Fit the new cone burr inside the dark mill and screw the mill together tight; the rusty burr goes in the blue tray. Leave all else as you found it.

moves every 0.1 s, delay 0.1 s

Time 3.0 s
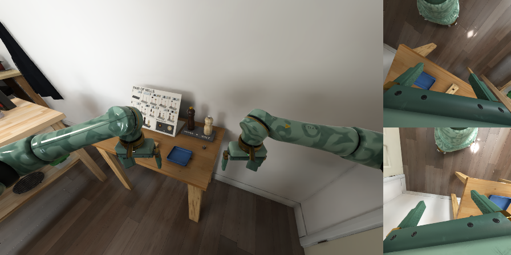C540 R543611318500600500400500501110e608554285 L452607318500600501400500501110e388563286

hold
R500500499
R498500499500500501500
R494499498499501502500
R490499497498501504500e498499502 L500499499
R487499496497501506500e498498502
R483498495496502508500e498499502
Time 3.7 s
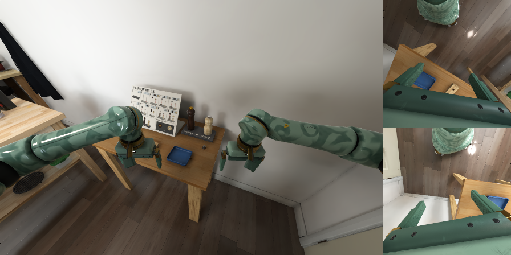C540 R540611317495600498400496502110e608554286 L452607318500600501400500501110e388563286

R479497494495503510500e497500502
R475495493494503512500e496500503
R471493492493504513500e496500503
R468491492492506515500e495499504
R464487492491508516500e495499504
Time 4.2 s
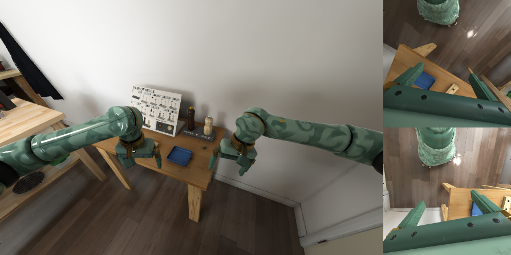C540 R527609313475596488403476509110e606554287 L452607318500600501400500501110e388563286

R461483491489509518500e495500504
R458478492487511520500e494500504
R456474494486513521500e493499505
R455469497484514521500e493499505
R455464501482516522500e493500505
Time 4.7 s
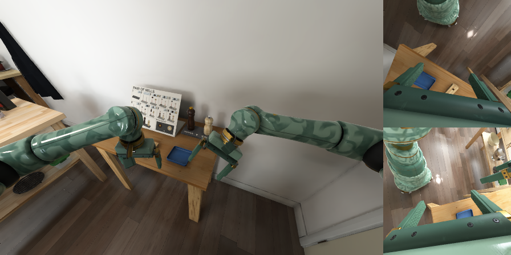C540 R506598310442578476420451536110e602553290 L452607318500600501400500501110e388563286

R456459506479519522500e493500505
R458455511477521522500e493499505
R461452518475523522500e492500505
R465452526473524522500e491501505
R470453533470526521500e491501505
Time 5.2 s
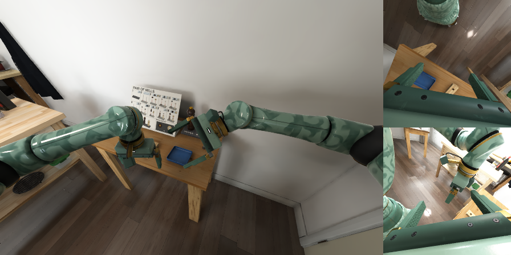C540 R483576316410539480462452579110e598552293 L452607318500600501400500501110e388563286

R477456541468527520500e491500505
R483461546466528519500e491500505
R489467551465528518500e490501505
R495475553464528517500e490501505
R502482553463528516500
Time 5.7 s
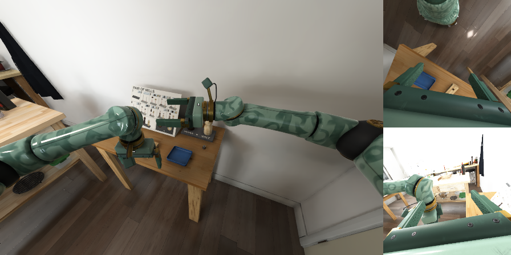C540 R474555339401504516516506599110e592551296 L452607318500600501400500501110e388563286

R507491549462528515500
R510497543461526514500e492501503
R512504536461525512500e492501503
R514512528461523509500e494501502
R516518521462522507500e495501502
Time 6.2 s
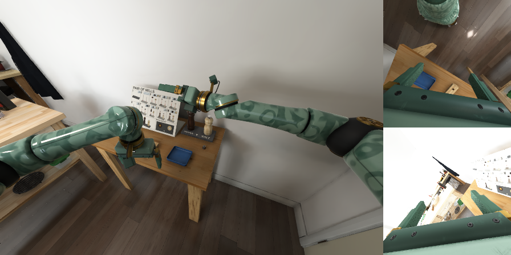C540 R478553363418509556544572554110e588551298 L452607318500600501400500501110e388563286

R518523515463521505500e495499502
R520527510463520501500e494496503
R523530505464520498500e494493503
R526531500466519495500e494492503
R529531496468519492500e493489503
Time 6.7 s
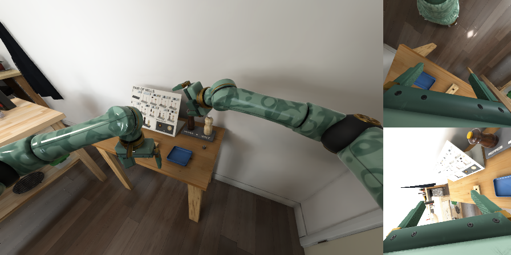C540 R488567369441548564547586479110e585550300 L452607318500600501400500501110e388563286

R531528491469518490500e492487504
R531522488472516489500e493487503
R531516486474514488500e492487503
R529510484476512488500e491486503
R527506482479510489500e492488503
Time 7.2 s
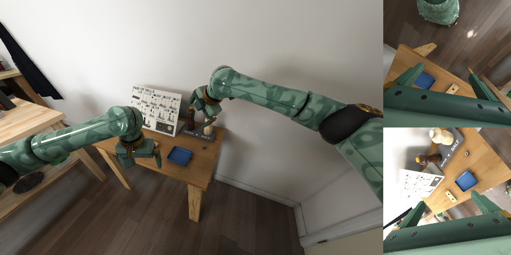C540 R504580363470586542546552428110e582544301 L452607318500600501400500501110e388563286

R525502483482508489500e493488502
R522499483484507490500e493489502
R519496484485506491500e492490502
R517494486487504492500e494491501
R515493488489503493500e494491501
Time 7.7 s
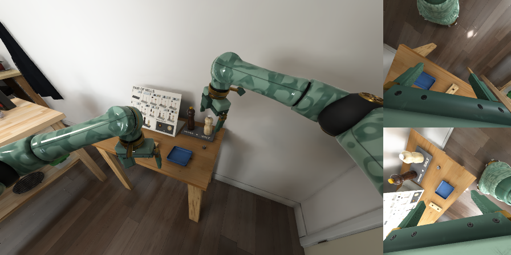C540 R516580354489598516541519411110e579538302 L452607318500600501400500501110e388563286

R513493490491502494500e496493500
R510493492493501495500e496494500
R508495493495501496500e498496500
R506496495496501497500e498497500
R504497496497500498500
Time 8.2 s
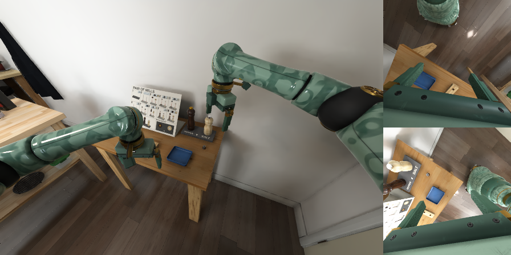C540 R522577350498600502539503408110e577535302 L452607318500600501400500501110e388563286

R502497497498500499500
hold
hold
hold
B501502499
B504508496
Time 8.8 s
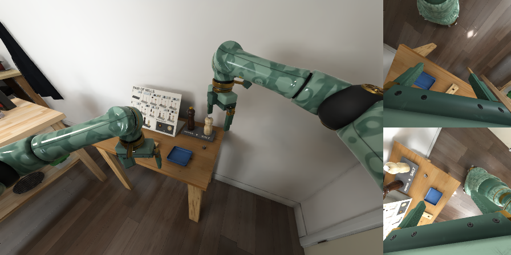C540 R522577349500600500539500408110e576534302 L452607318500600501400500501110e388563286

B509516491
R498500501 B514524486
B517532482
B520538479
B523541477
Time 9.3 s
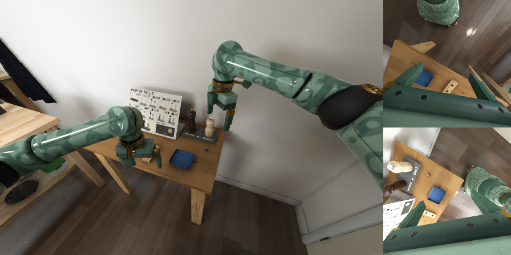C540 R522577349500600500539500408110e577534302 L452607318500600501400500501110e390563284

B525543476
B525544475
B523543476
B521539478
B519534481
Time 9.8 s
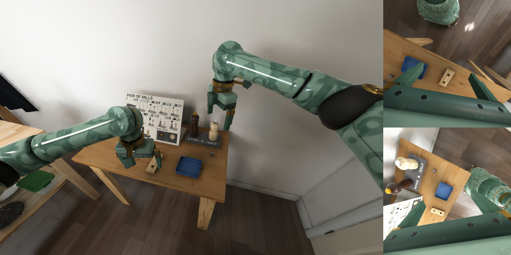C540 R523577349500600500539500408110e578534301 L452607318500600501400500501110e390563283

B515527485
B511520489
B506511494
B502504498
B502503499
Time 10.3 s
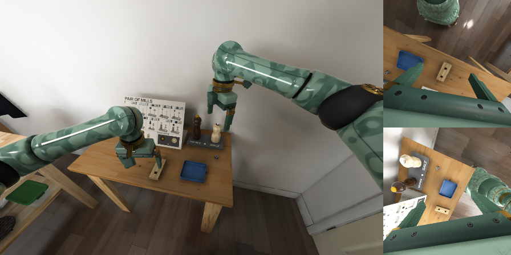C540 R523577349500600500539500408110e577534302 L453607318500600501400500501110e389563285

B505505497
B509508495
B512511494
B514514492
B516517490
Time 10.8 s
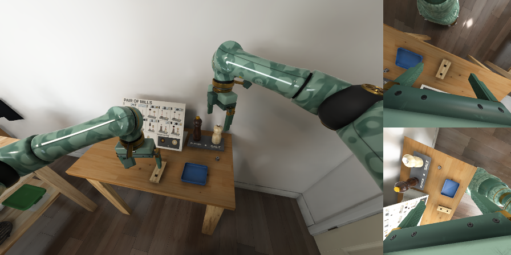C540 R523577349500600500539500408110e577534302 L452607318500600501400500501110e389563284

B519519489
B521521488
B523522487
B524523486
B525525486
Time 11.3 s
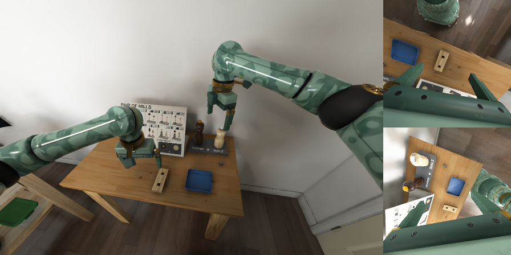C540 R523577349500600500539500408110e577534301 L452607318500600501400500501110e389563284

B526526485
B526526485
B526525485
B526525486
B525524486
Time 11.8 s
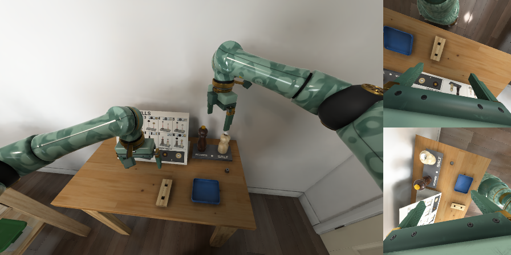C540 R523577349500600500539500408110e577534301 L452607318500600501400500501110e389563284

B523523487
B521522488
B520520489
B518517490
B515515491
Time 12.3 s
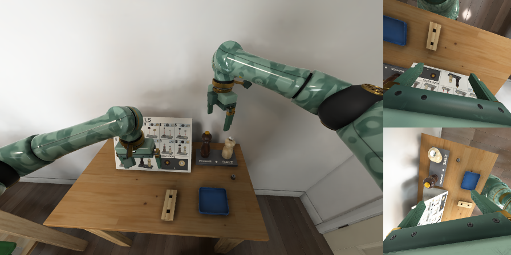C540 R523577349500600500539500408110e577534302 L452607318500600501400500501110e389563284

B512512493
B510509494
B507507496
hold
hold
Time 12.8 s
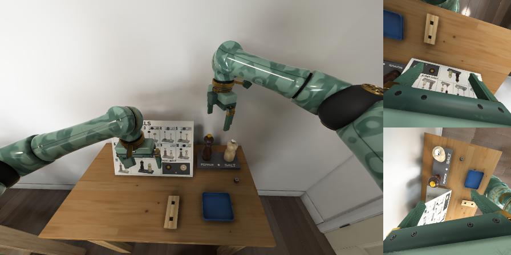C540 R523577349500600500539500408110e576534302 L452607318500600501400500501110e389563285

hold
hold
hold
hold
hold
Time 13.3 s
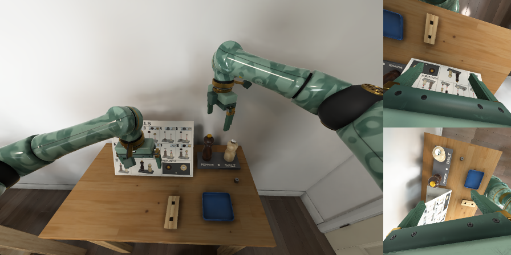C540 R523577349500600500539500408110e576534302 L452607318500600501400500501110e388563285

hold
R500502500 L500502500e498494502
R500510500e501507502 L500510500e495486505
R500518500e503513503 L500518500e494486507
R500522500e504517504 L500522500e495493508
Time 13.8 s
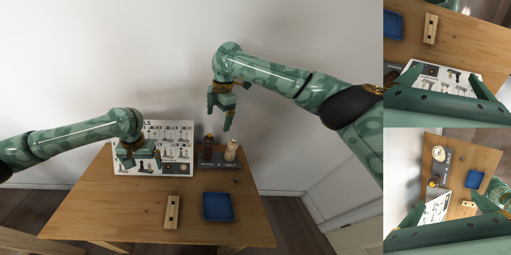C540 R523577349500600500539500408110e576533302 L452608318500600501400500501110e388558286

R500522500e504518504 L500520500e497499507
R500516499e504514504 L500515499e497499506
Le498493504
hold
hold
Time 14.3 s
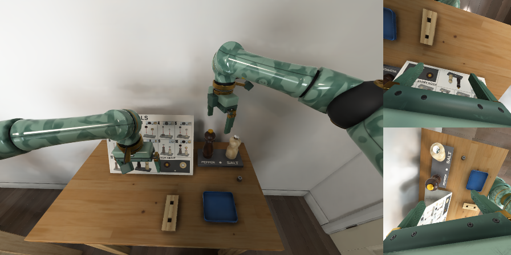C540 R522576345500600500539500408110e578532300 L452607315500600501400500501110e386547286

hold
hold
R500503502500513500460 L509500504505512501472
R499505505500527500460 L518499508510525501500
R499508508500538500460 L527498512514535504500
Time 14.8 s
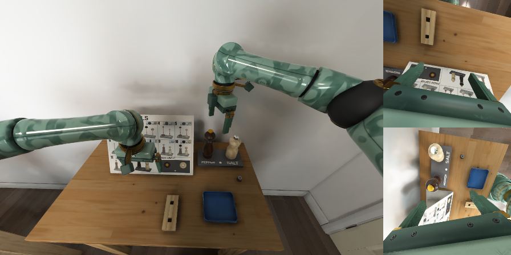C540 R522577346500600500527500404090e578532301 L455607316499600506401499513093e387547287

R498510509501545500466 L532497516518542506500
R499510510501549500500 L535497517519546510500
R499510510501549500500 L535496516520546513500
R498510510501549500500 L535496517520545516500
R498510510501550500500 L535496517520543519500
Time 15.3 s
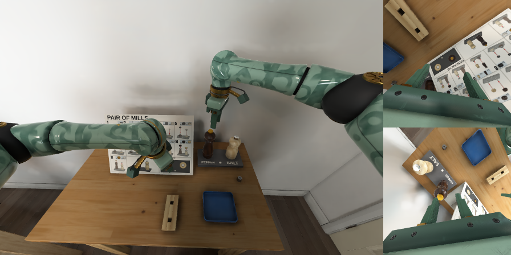C540 R521583351500600500445500416041e574529301 L472606324499593538441469574082e399551295

R498510510500550500500 L535495516520541523500
R498510510500549500500 L535495516520540526500
R498510510501549500500e485495502 L536494516520538528500
R498510510501550500500 L536494516520536531500
R498509509501548500500 L535494516520533534500
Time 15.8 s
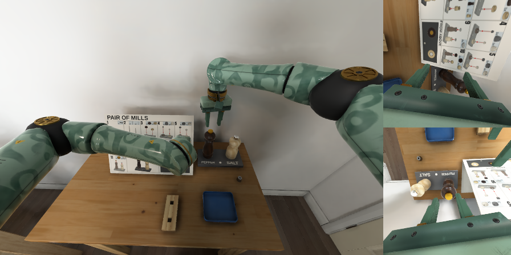C540 R520589357500600499400500493041e567527302 L491603333500573568524434571082e418553302

R498510508501545500500 L535494515519531536500
R498508507501536500500e492506501 L535493514519528538500
R499505505501526500500e495507502 L534493514520525540500
R499502502501514500500 L534493514519522541500
L532493513518519539500
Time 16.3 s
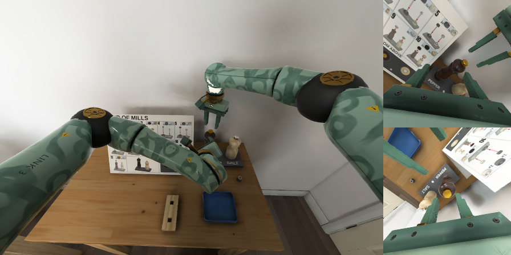C540 R519593361500600500418500557041e561529303 L509600341499544590590461520082e442548305

L525494510514513531500
L516496506510508522500
L508497503505504511500
L502499501502501504500
hold
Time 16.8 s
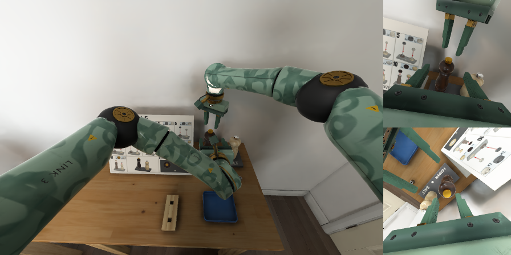C540 R519593361500600500418500557041e561529303 L519598345500526596600500500082e458546302

hold
R500503500500513500500
R500507499500527500500e500505501
R500511499500538500500
R501512499500544500500
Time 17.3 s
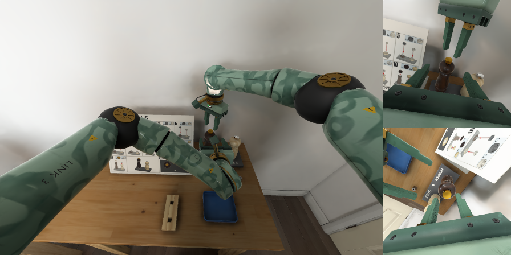C540 R519595361500600500436500577041e561529303 L519598345500526597600500500082e459546302

R500511499501541500500
R500510499501533500500
R500512499500519500500
R500513500500507500500
R500509500
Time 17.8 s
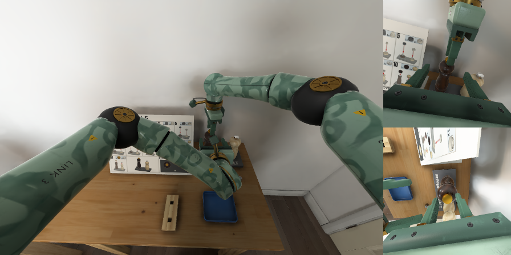C540 R519602361500600500487500599041e560531303 L519598345500526597600500500082e458546302

hold
R500499499500500500500
hold
R499499500500500500460
hold
R500500499
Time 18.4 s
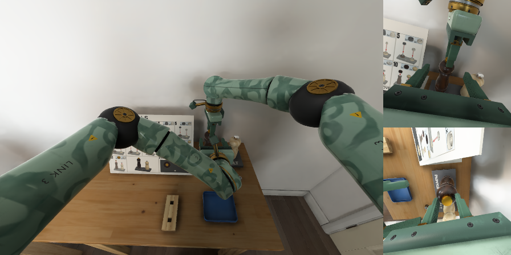C540 R519603361500600500488500599024e560532303 L519598345500526597600500500082e458546302

hold
R500500499500496500500
R500500499500476500500
R500500499500455500500
R500500499499444500500e503508501
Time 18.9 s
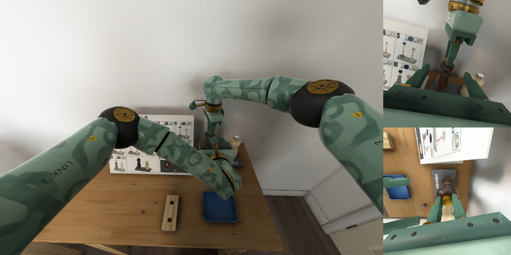C540 R519603361500600500474500596024e560533303 L519598345500526597600500500082e458546302

R500500500499442500500
R500500500499442500500
R500500499499442500500
R500500499499442500500
R500500499499442500500e501507500
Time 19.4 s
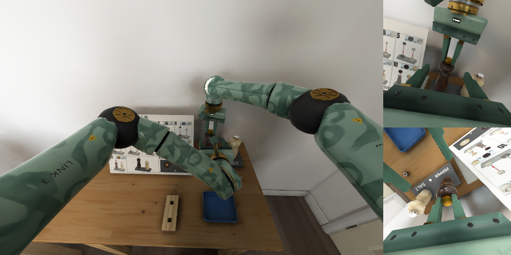C540 R519603361500600500403500525023e562538304 L519598345500526597600500500082e458546302

R500500499499442500500
R500500499499442500500
R500500499499442500500
R500500499499442500500
R500500499499441500500
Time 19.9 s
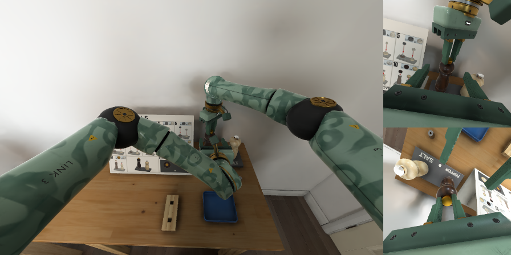C540 R519603361500600500432500427023e563542304 L519598345500526597600500500082e458546302

R500500499499442500500e499506500
R500500499499442500500
R499500499499442501500
R499500499499442500500
R500500499499442500500
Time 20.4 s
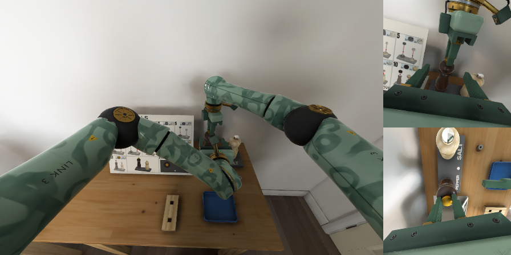C540 R519603361500600500532500405023e563547304 L519598345500526597600500500082e458546302

R500500499499442500500
R500500499499441500500
R500500499499441500500e499505499
R500500499499442500500
R500500499499442500500
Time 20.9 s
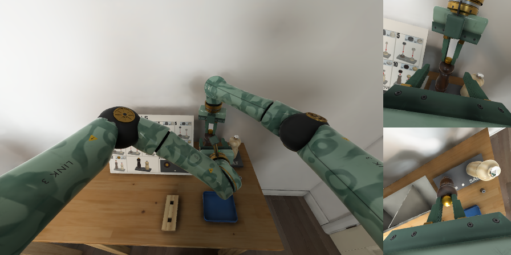C540 R519603361500600500599500484023e563551303 L519598345500526597600500500082e458546302

R500500499499442500500
R500500499499442501500
R500500499499446501500
R500500499500466500500
R499500499500487500500
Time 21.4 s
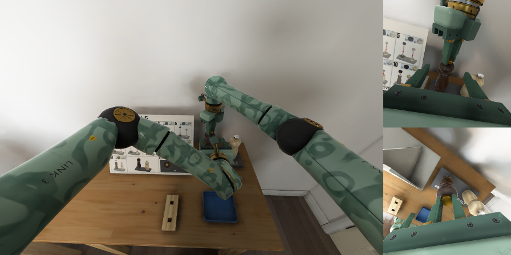C540 R520603361500600500563500577023e562555303 L519598345500526597600500500082e458546302

hold
hold
R500500499500501501510
hold
hold
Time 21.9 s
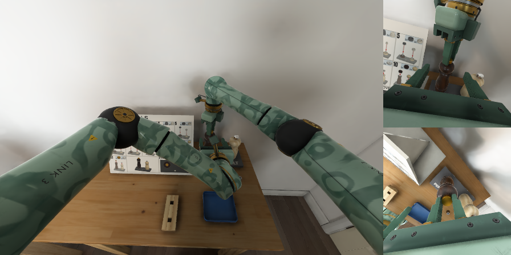C540 R519603361500600500554500584033e562555303 L519598345500526597600500500082e458546302

R500499500
R500499500500504500500
R500499500500523500500
R500499499500545500500e501492502
R500499499500556499500
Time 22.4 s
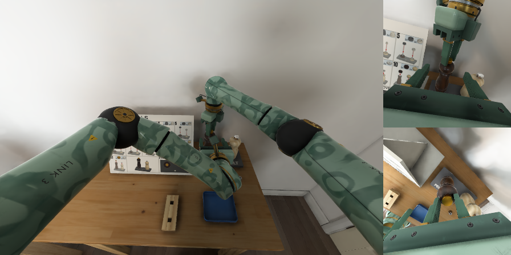C540 R519603361500600500566500576033e562555303 L519598345500526597600500500082e458546302

R500499500501558499500
R500500500501558500500
R500499500501558500500
R500499499501558500500e502490501
R500499499501558500500 Le499503500
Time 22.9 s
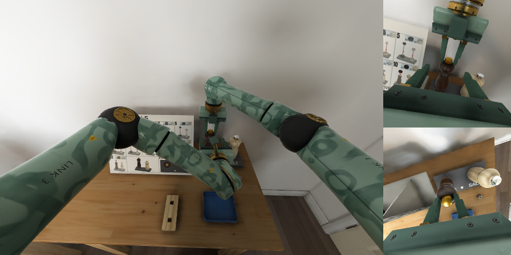C540 R519603361500600500598500480033e563551303 L519598345500526597600500500082e458546302

R500499499501558500500
R500500499500558500500
R500499500500558500500
R499499500500558500500
R500499499501558500500e501489501
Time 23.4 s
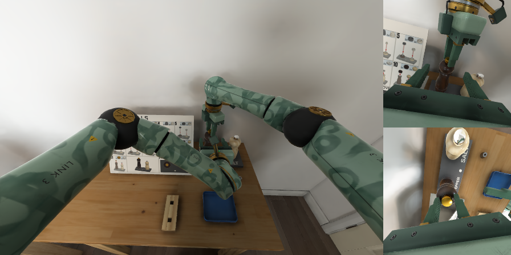C540 R519603361500600500529500404033e563547304 L519598345500526597600500500082e458547302

R500499499501558500500
R500499499500558500500
R500499500500558500500
R500499500501558500500
R500499499501558500500
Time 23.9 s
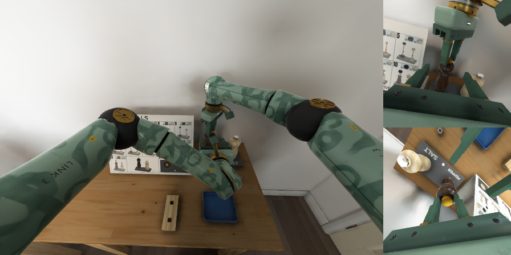C540 R519603361500600500430500429033e563542304 L519598345500526597600500500082e458547302

R500499499500558500500e497489500
R499499500500558500500
R500499500501558500500
R500499499501555500500
R501499499501535500500
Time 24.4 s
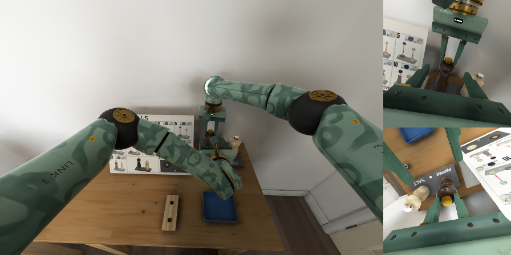C540 R519603361500600500404500528033e562538304 L519598345500526597600500500082e458547302

hold
hold
hold
R500500499500500500467
hold
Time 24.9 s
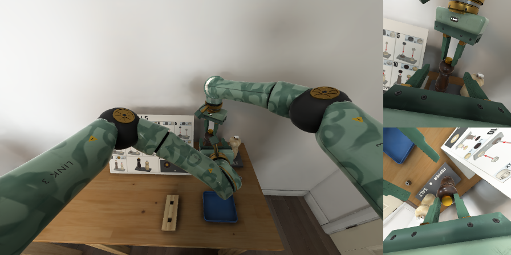C540 R519603361500600500417500556033e562536304 L519598345500526597600500500082e458547302

hold
R500499500
R500499500499487500500
R500499499499464500500e501505500
R499499499500447500500
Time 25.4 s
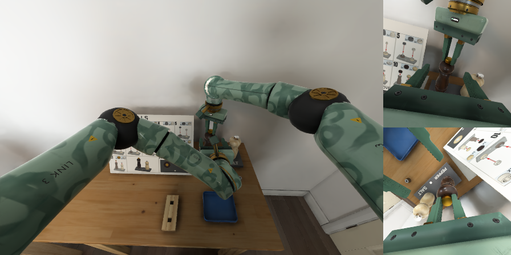C540 R519603361500600500410500544023e562537304 L519598345500526597600500500082e458547302

R500499499499442500500
R500499499499442500500e501507500
R500499499499442500500
R500499499499442500500
R500499499499442500500
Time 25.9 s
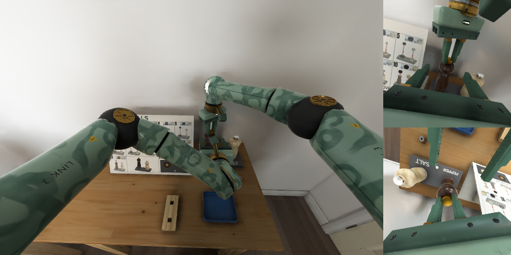C540 R519603361500600500418500443023e563541304 L519598345500526597600500500082e458547302

R499499499499442500500
R499500499499441500500
R499500499499441501500e501506500 L500499499
R500500499499442501500
R500500499499442500500
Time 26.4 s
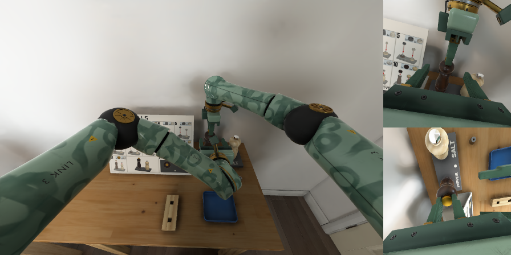C540 R519603361500600500512500401023e563545304 L519598345500526597600500500082e458546302

R500500499499442500500
R500500498499441500500
R500500498499441500500
R500500499499442500500
R500500499499442500500
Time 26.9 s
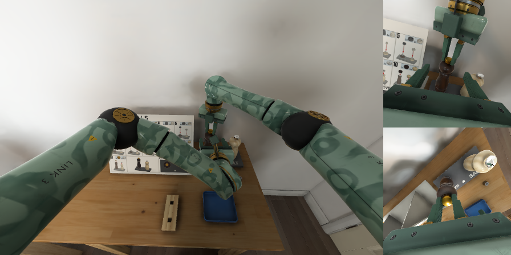C540 R519602361500600500593500464023e563550303 L519598345500526597600500500082e458546302

R500500499500442500500e499504500
R500500499500441500500
R500500499499441500500
R500500500499442500500
R500500500499455500500
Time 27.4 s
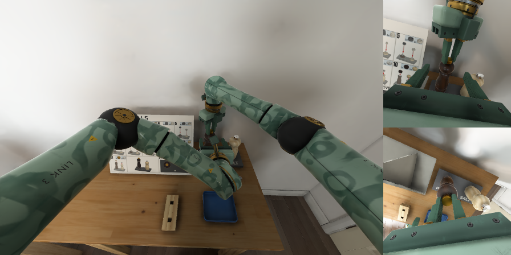C540 R519603361500600500576500565023e562554303 L519598345500526597600500500082e458547302

R500500499500478501500
R499500499500494501500
hold
hold
R500500499500500500510
